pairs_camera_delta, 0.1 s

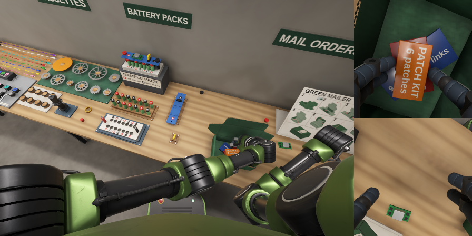R 608 198 716, 6 65 76, -95 27 -15, 89, tips 0 -54 145, 12 53 147, -12 53 147. L 305 182 850, -19 50 85, -6 -87 50, 47, tips 0 28 146, 12 -31 147, -12 -41 146. Base. Head 0 60. Camera 878, 0 -50 -87

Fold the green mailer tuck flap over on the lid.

R: position x=+0 y=+0 z=+0 grip=-1 thumb thumb_x=+0 thumb_y=-1 thumb_z=+0 index index_x=+0 index_y=+1 index_z=+0 middle middle_x=+0 middle_y=+0 middle_z=+0 | L: position x=+0 y=+0 z=+0 grip=+5 thumb thumb_x=+0 thumb_y=+5 thumb_z=+0 index index_x=+0 index_y=-2 index_z=+0 middle middle_x=+0 middle_y=+4 middle_z=+0 | base forward=+0 left=+0 turn_left=+0.0
